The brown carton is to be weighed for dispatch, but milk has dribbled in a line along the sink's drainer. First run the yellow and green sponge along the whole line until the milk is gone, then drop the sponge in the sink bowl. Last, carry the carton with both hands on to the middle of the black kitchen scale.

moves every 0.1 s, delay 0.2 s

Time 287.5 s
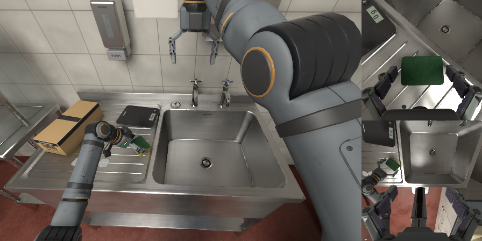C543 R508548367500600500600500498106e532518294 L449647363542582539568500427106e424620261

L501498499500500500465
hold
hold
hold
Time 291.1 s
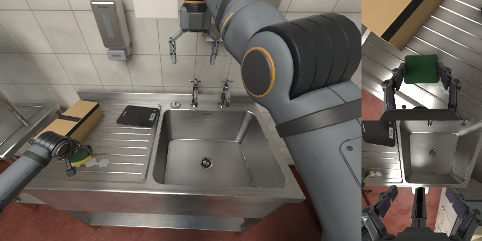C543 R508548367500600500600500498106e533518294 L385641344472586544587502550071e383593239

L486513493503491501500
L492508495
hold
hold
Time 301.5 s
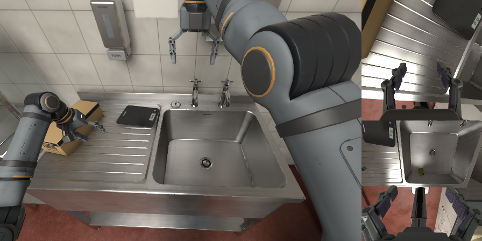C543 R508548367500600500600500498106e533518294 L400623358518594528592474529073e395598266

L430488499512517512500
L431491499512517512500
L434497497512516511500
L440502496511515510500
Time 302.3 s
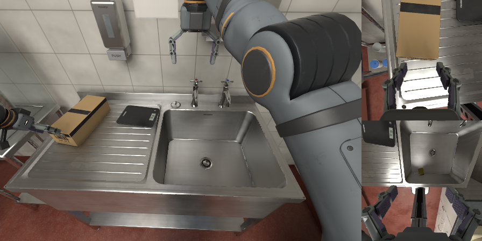C543 R508548367500600500600500498106e533518294 L356619357510588546599496486070e381581256

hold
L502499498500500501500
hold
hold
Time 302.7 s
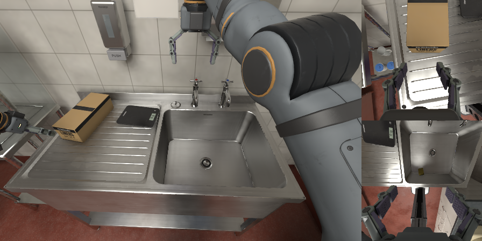C543 R508548367500600500600500498106e533518294 L351620357509587548599499483070e380581255

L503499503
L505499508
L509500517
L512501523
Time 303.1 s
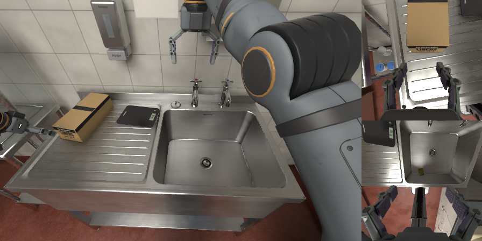C543 R508548367500600500600500498106e533518294 L352620357508587548598500483070e380581255

L514501526
L515501527
L514500527
L514501527
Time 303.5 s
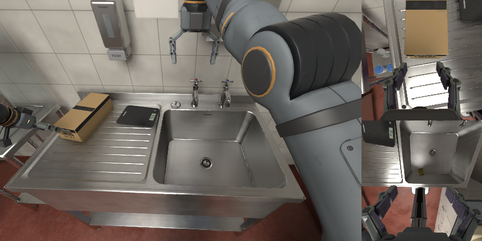C543 R508548367500600500600500498106e533518294 L354621364509587548598500483070e386585264

L513506523501500501500
L511512519
L507515511
L504514504
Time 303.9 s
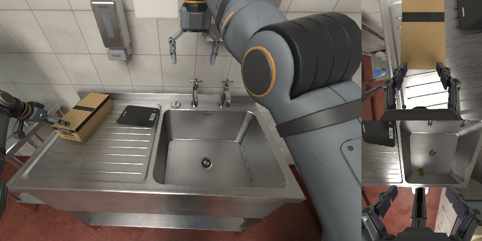C543 R508548367500600500600500498106e533518293 L358622373509587548598500482070e392585275

L503509497500498500500
L506509493500496500500
L511509486499493500500
L516509479499490500500
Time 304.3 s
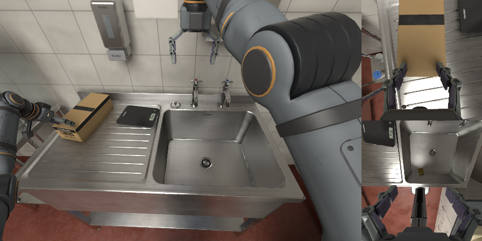C543 R508548367500600500600500498106e532518294 L360625377508587549599501483070e394587278

L522509471498487499500
L526508468498486499500
L529508466498485499500
L530509467498485499500
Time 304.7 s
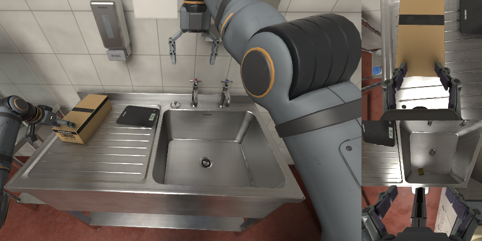C543 R508548367500600500600500498106e532519294 L363625372502586551600501493070e390591268

L530509467498485498500
L530509467498486498500
L530509467498486498500
L531509468498486498500
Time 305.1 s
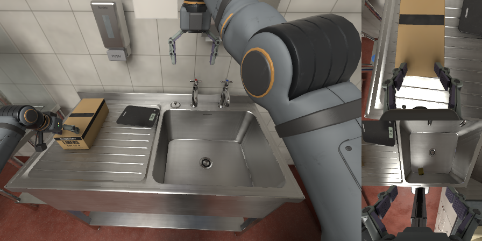C543 R508548367500600500600500498106e532519295 L373625362493586550599502512070e384591254

L532509469498486498500
L534509471498486498500
L536509474498486498500
L537510477498486497500
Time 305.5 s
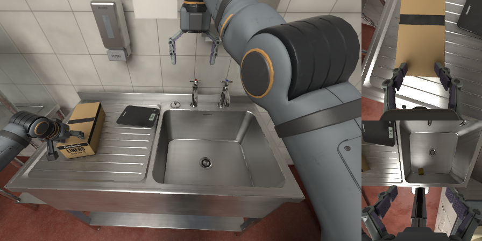C543 R508548367500600500600500498106e532519295 L383625353484586548596501529070e378584245

L539510483498485497500
L541509489498484497500
L542509496499484497500
L544509501499484496500
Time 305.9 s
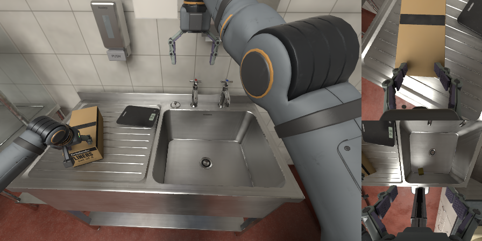C543 R508548367500600500600500498106e532519295 L395625345475586544589502546070e382591245

L545509506499483496500
L544510510499483496500
L543510513500483496500
L541510515500483496500
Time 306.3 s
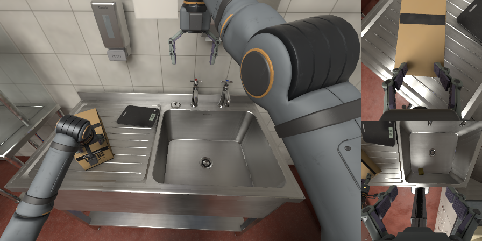C543 R508548367500600500600500498106e532519295 L408625345468587538578502562069e409616255

L539509518500483497500
L537509520500484497500
L536509522501484497500
L535509523501484497500
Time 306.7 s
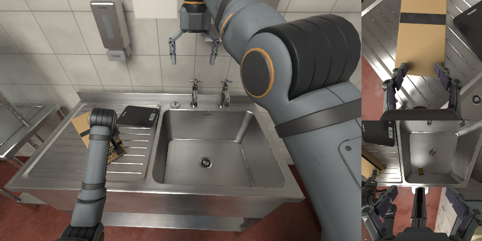C543 R508548367500600500600500498106e532519295 L421625350461587530564502577070e439622266

L534509525501484497500
L533509526501484498500
L531509527501484498500
L530509528501484498500
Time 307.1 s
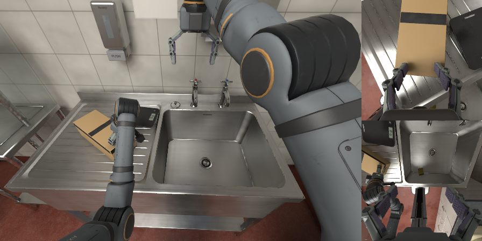C543 R508548367500600500600500498106e532519295 L433625358457587522547501588069e456616275

L526509527501485498500
L523509524501486498500
L517509517500490498500
L512509511500493499500
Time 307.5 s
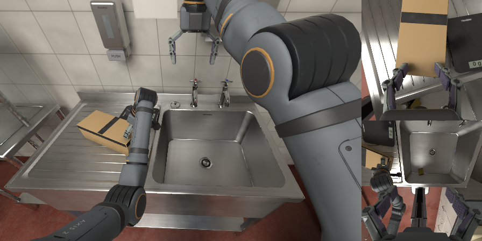C543 R508548367500600500600500498106e532519295 L443625367453587513528500596069e463607285

hold
L503509502
hold
hold
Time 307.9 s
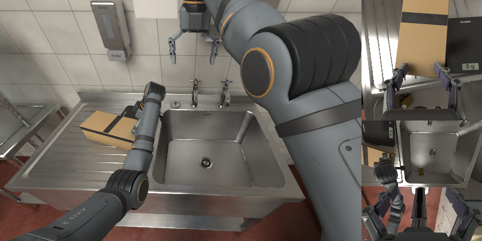C543 R508548367500600500600500498106e532519295 L448625372452587508518501598069e465600291

L502501501502500498505
L502493501
L502487502
R501500497 L499479502502500498500
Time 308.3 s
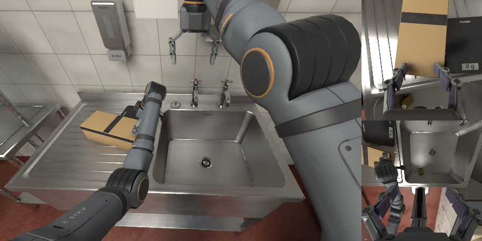C543 R508548367500600500600500498106e532519295 L448625373452587508519501598070e465600291

R497502495500502502500 L489473503505502495500
R493507495499504503493 L476470505509504491496
R486517498497507506500 L463473507512505487500
R480526500495510509486 L456479508514507485494
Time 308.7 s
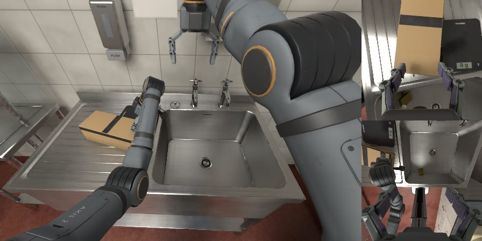C543 R508549367500600500600500497106e532518293 L448620373454588510519499598076e464599291

R476532501493513512500 L452484508515507485500
R474532500492515513487e501534514 L452485507516508485500
R475530498492516513500e501533514 L453484505517508485500
R476528497491517513489 L453483505518508485495
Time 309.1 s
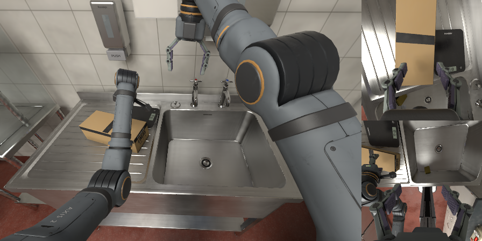C543 R502556368491599495599509486092e532524296 L434612376470592527524480595070e450603291

R478526496491517513500e501526510 L454484505518508485500
R479523496490517513487 L454484505517508485500
R481521497490516513500e504509505 L455484505517508486500
R482519498489516513486e505513504 L455484505518507486496
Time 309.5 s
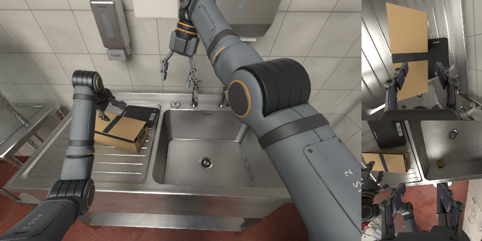C543 R492566368473595488591521464075e532535301 L416606378491586549528454585065e418604282

R484516498489516513500e505505504 L455484505518507486500
R485514498489516512486e505521506 L455484504519507486500
R486512498488516512500e505522505 L455484504519507486500
R487512499488515512484e506528505 L454484505519507486496
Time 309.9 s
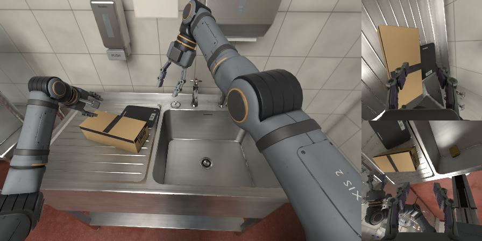C543 R486572369458589483580527447058e534538301 L403602380507577564526437573061e400598272

R488511500488515512500e506526504 L454484505520507487500
R489510501488515512483e506526503 L454484505520506487500
R489510501488515512500 L456485504519505488500
R489509501488515513482 L459485504518504489500
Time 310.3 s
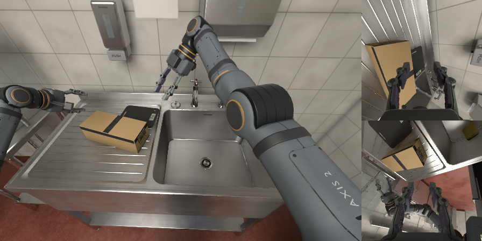C543 R481577370442579479563528428035e536548304 L386597382526556578520417553057e385588260

R489510501488515513500 L469487502514503492500
R489510501487515512486 L479491501511502495497
R488510501487515512500 L491494500506501497500
R488510500487515512492 L497497499
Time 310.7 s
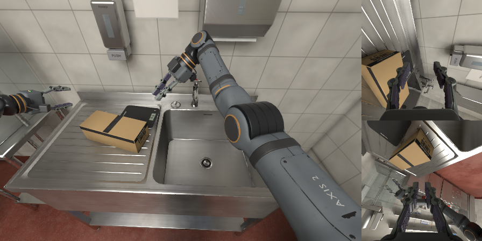C543 R477580371429568480548525416014e537557304 L374593384535538585512408537057e384585260

R488510500487515512500
R487510500487515512500
R487510501487515512500
R487510501487515511500
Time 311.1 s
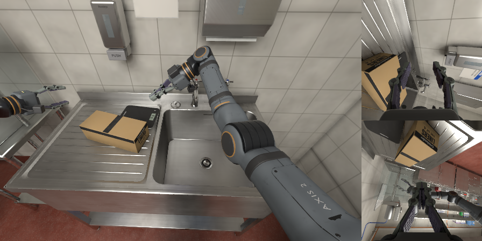C543 R472584372418555484529516406000e537568303 L371592384537533587510406532054e384585261

R488509502488515511500
R489507502489513510500
R492505501491510508500
R495503500494507505500
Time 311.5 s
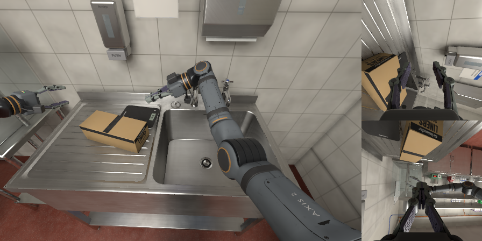C543 R468587373410542492511503401000e536579299 L371592384537533587510406532054e384585261

R498501499497504503500
hold
hold
hold
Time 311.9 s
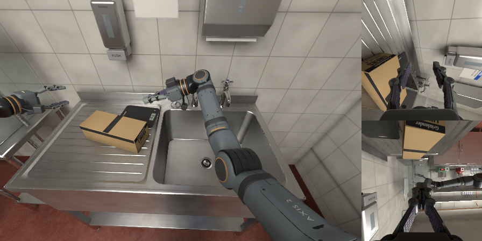C543 R465589374406535497501495400000e535585297 L371592384537533587510406532054e384585261

R502499498500500500500
hold
L502499497
L503498497
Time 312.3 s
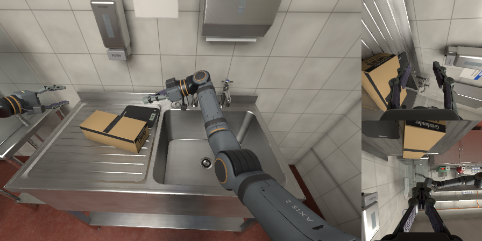C543 R465589374406534498500495400000e535585296 L371592384537533587510406532054e384585261

hold
hold
L501499498
hold
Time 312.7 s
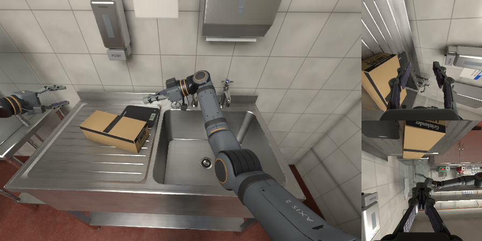C543 R465589374406534498500495400000e535585297 L371592384537533587510406532054e384585261

hold
R501500498 L501500498
R501504498e500502501 L501503498e502506504
R501510498e500509501 L502510498e502513504
